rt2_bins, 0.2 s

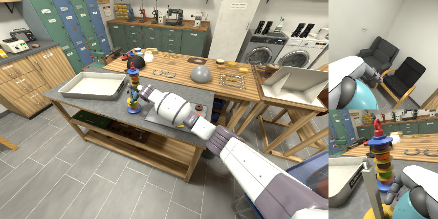R 857 195 120, 14 62 -77, 98 -21 2, 22, tips 25 28 133, 25 87 135, 9 54 84. L 498 492 620, 70 49 -52, 57 -82 0, 119, tips 21 13 152, 30 -130 154, 6 -130 154. Base. Head -2 45. Camera 159 -3 688, 71 -3 -70, -4 -100 0

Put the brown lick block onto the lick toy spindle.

0 127 122 134 128 128 128 198 128 128 128 128 128 128 128 128 131 128 128 128 128 128 128 0 128 128 128 128 128 128 128 128 128 128 128 128 128 128
